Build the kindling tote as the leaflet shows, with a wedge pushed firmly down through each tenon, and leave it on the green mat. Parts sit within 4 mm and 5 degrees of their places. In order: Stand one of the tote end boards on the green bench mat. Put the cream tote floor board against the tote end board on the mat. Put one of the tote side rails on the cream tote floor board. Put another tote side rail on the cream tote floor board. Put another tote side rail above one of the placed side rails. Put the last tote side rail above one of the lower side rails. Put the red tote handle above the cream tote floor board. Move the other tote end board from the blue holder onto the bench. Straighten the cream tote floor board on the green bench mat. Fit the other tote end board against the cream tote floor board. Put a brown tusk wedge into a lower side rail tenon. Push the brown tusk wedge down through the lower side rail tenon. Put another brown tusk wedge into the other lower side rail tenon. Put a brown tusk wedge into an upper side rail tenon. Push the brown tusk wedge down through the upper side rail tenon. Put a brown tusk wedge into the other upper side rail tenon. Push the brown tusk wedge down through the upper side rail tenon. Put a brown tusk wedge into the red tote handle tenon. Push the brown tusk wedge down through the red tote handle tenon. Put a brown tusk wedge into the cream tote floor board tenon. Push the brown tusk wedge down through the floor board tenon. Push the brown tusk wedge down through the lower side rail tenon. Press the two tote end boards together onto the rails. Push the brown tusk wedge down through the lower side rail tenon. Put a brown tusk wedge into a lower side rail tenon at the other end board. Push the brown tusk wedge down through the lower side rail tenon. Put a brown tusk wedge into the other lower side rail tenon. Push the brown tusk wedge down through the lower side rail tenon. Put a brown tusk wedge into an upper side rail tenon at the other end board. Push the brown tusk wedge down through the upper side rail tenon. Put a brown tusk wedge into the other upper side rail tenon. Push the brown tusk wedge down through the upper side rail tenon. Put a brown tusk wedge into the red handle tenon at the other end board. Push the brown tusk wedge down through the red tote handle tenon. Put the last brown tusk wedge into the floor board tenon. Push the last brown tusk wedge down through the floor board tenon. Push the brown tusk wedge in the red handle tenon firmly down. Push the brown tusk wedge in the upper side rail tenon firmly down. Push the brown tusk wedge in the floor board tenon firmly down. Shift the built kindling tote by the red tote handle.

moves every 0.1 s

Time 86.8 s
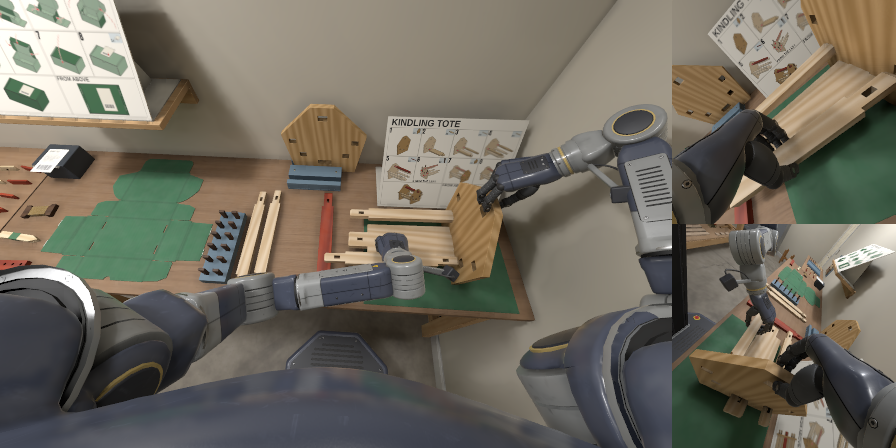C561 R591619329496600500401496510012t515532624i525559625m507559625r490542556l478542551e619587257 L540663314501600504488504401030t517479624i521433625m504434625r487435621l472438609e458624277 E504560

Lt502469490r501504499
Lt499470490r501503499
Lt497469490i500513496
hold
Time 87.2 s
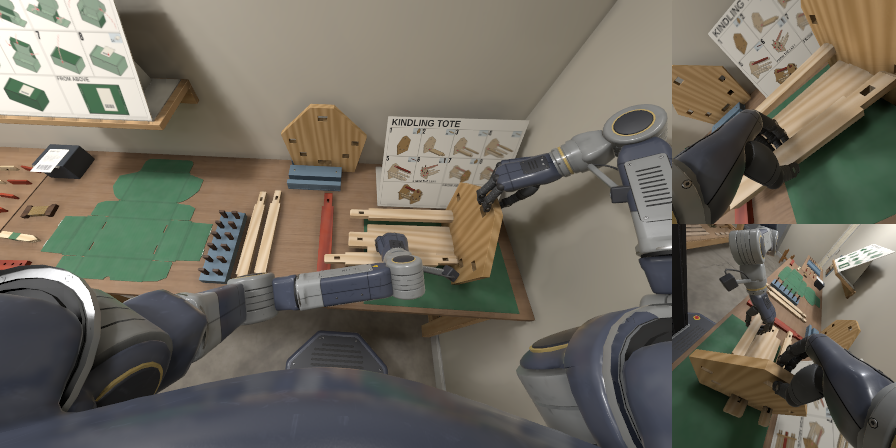C561 R591619329496600500401496510012t515532624i525559625m507559625r490542556l478542551e619587257 L539663314501600504488504401030t518478624i521433625m504434625r488436621l472438609e458624277 E504560

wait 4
L499500499
hold
L499499500
L499499500
hold
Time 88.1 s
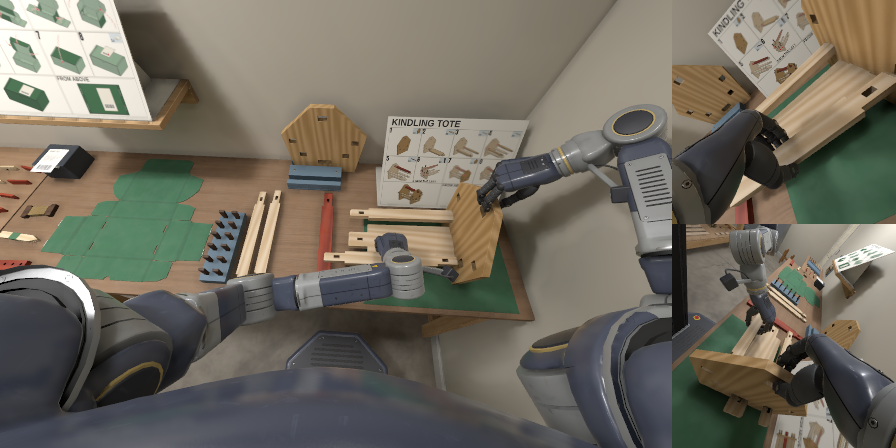C561 R591619329496600500401496510012t515532624i525559625m507559625r490542556l478542551e619587257 L539663314501600504488504401030t517478624i521433625m504434626r488435621l472438609e458624277 E504560

hold
L500499499499500500500
L501499498498500500500
L502498498497500500500
L502498498497500500500
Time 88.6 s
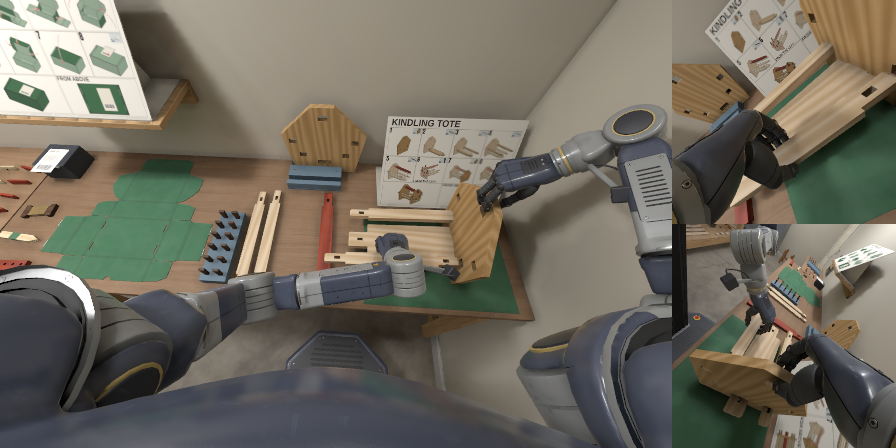C561 R591619329496600500401496510012t515532624i525559625m507559625r490542556l478542551e619587257 L540663313501600501488501401030t517478624i521433625m504434626r488435621l472438609e458624278 E504560

L503499498
L505499499
L507499499
L507499499
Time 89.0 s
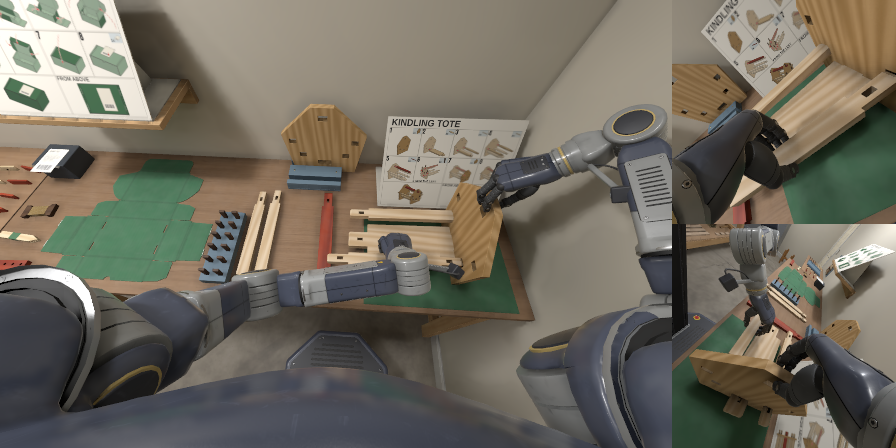C561 R591619329496600500401496510012t515532624i525559625m507559625r490542556l478542551e619587257 L542662313501600500488500401030t517478624i521433625m504434626r488435621l472438609e461623279 E504560

L505500499
L503499499
L501499500
hold
